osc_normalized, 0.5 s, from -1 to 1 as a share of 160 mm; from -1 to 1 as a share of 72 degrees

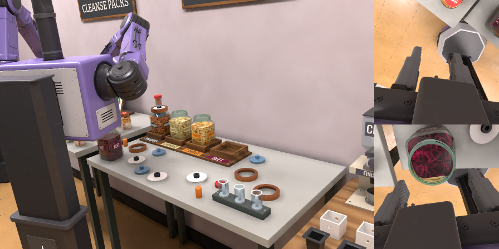R 402 103 183, 0 -1 -100, -26 -97 0, 94. L 380 331 262, 0 0 -100, 0 -100 0, 46. Base. Camera -824 -778 593, 89 35 -30, 34 -94 -9

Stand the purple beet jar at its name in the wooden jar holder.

[-0.018, 0.020, -0.002, 0.001, 0.002, 0.005, -0.99, 0.000, 0.000, 0.000, 0.000, 0.000, 0.000, 0.02, 0.000, 0.000, 0.000]
